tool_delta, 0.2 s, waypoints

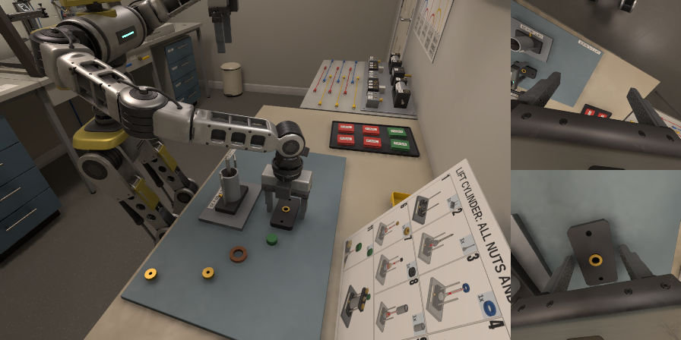R 55 497 487, 0 100 0, 94 0 -33, 74. L -94 167 826, 0 100 0, 7 0 100, 110. Base. Camera 526, -3 60 80, 100 5 0

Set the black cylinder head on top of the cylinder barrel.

R500500500500501500471 L500500500 B499500500
